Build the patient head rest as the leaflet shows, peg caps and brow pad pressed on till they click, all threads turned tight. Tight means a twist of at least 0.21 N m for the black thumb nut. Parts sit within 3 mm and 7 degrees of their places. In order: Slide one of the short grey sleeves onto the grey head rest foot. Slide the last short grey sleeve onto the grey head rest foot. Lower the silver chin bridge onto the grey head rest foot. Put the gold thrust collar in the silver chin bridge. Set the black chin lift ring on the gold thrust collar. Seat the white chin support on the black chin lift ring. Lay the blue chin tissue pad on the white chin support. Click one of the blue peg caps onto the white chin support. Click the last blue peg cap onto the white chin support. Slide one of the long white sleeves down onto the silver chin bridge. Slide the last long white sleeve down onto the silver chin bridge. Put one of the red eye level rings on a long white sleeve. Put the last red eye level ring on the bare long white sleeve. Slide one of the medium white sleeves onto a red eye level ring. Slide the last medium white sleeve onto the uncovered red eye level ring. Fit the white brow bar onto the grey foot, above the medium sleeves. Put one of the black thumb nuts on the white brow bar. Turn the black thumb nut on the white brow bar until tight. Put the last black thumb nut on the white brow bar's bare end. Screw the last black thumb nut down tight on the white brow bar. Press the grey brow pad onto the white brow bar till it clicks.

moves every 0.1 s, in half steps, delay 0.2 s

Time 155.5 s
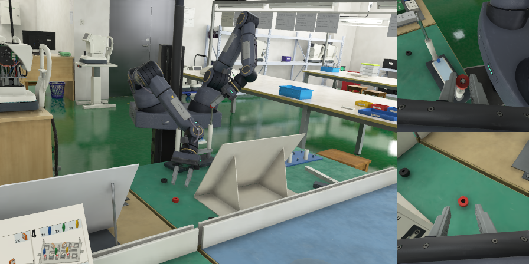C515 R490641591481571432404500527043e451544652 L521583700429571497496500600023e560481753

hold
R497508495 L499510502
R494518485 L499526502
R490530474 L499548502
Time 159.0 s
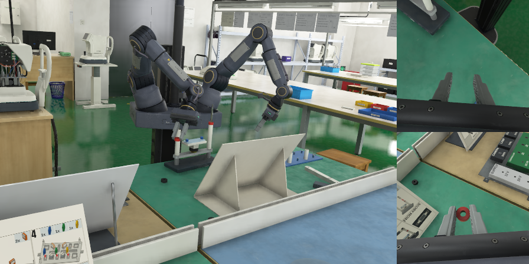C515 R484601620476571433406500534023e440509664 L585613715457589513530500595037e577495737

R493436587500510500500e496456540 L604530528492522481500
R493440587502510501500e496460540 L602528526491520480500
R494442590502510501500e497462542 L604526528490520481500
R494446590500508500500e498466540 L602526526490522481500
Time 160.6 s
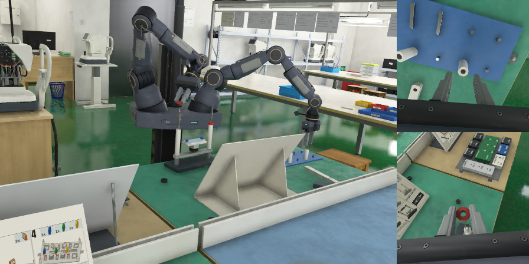C515 R482574662467571438411499546023e438488685 L655632732500600500571500570037e600519746

hold
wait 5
R500504513 L497498500
R501510524
R501518524
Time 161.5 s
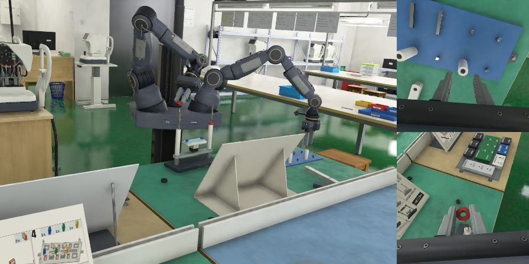C515 R482574662467571438411499546023e438489685 L655632732500600500571500570037e600518746

R499526514
R498530506
R497530503
R497526503
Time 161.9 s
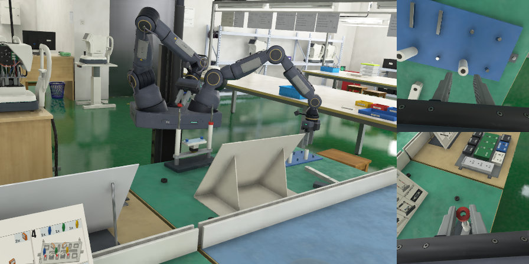C515 R483578666467571437411499546023e442490685 L655632732500600500571500570037e600518746

R496516502
R497506500
hold
R499500502
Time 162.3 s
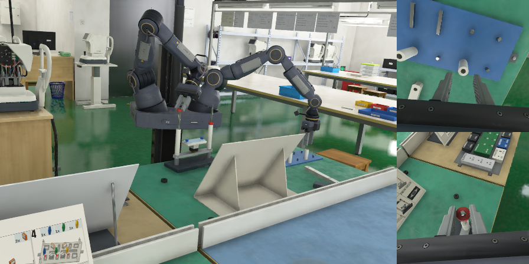C515 R483583667467571437411499546023e446492683 L655632731500600500571500570037e600518746

hold
hold
R496510502 L496508502
R496524502 L496522502
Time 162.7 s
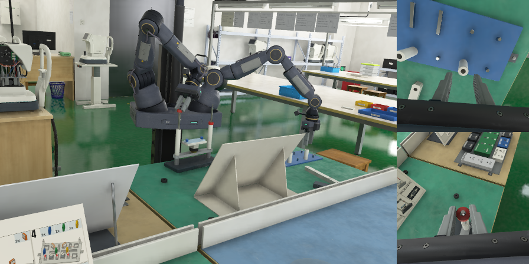C515 R483584667467571437411499546023e446492682 L655632731500600500571500570037e600518746

R499546502e530528476 L499538502
R499564502 L499546502
R496566502501500498500 L497544500
R496554502 L497532500
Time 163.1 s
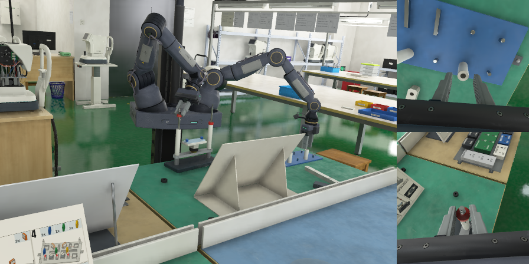C515 R483591667467571438411499546023e449495680 L655638732500600500571500570037e601522746

R497538503 L497520500
R499524502 L499512502500500500463
R497514500
R497510500500500500514
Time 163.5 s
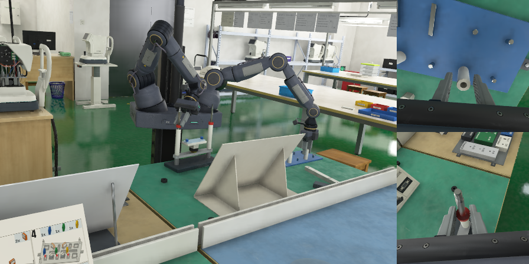C515 R483602667467571438411499546023e457502675 L654645731500600500571500570037e603527745

hold
hold
hold
hold
